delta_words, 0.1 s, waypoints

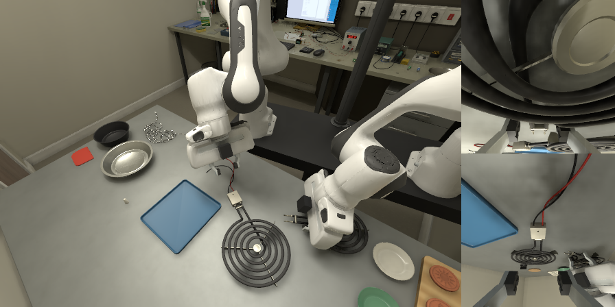R -41 487 422, 20 87 -46, 91 0 41, 48. L 185 583 299, -34 94 5, -15 0 -99, 44. Camera 1403, -4 71 70, 100 6 0

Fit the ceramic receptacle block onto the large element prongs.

R right 0 tipaway 0 L left 1 down 4 cw 1
